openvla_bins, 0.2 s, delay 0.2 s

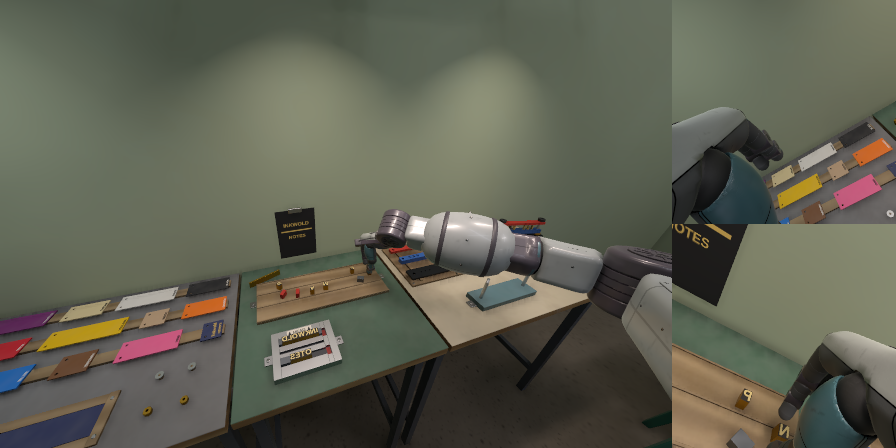R 115 147 814, -1 86 51, -16 -50 85, 13, tips 22 35 153, 23 81 155, 9 54 93. L -507 16 216, 0 88 48, 35 45 -82, 119, tips 22 14 152, 30 -130 154, 6 -130 154. Camera 596, 0 -88 -48

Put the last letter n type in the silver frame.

130 128 131 128 128 128 28 128 128 128 128 128 128 128 128 128 128 128 128 128 128 128 255 128 128 128 128 128 128 128 128 128
